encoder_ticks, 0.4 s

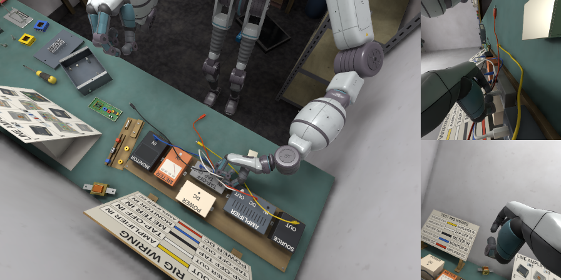R joints 44 20 -16 134 11 -77 37, 682 -99 1235, 61 30 -73, 78 -5 63, 5, tips 24 40 133, 26 77 135, 9 54 93. L joints 50 46 -44 78 124 -42 -145, 817 251 876, 82 -30 -49, 30 95 -9, 0, tips 24 -47 132, 27 -69 135, 9 -54 80. Torso joints 528. Base. Camera 932 239 1650, -31 -11 -94, -40 92 3
2551,2275,1864,3573,2178,1173,2466,5,24,40,133,26,77,135,9,54,93,2620,2569,1551,2931,3457,1573,393,0,24,-47,132,27,-69,135,9,-54,80,528,0,0,2048

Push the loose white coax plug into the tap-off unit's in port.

2553,2273,1863,3570,2177,1173,2465,5,25,40,133,26,77,135,9,54,92,2614,2558,1557,2913,3458,1565,375,0,26,-59,126,30,-55,128,9,-56,79,528,0,0,2048
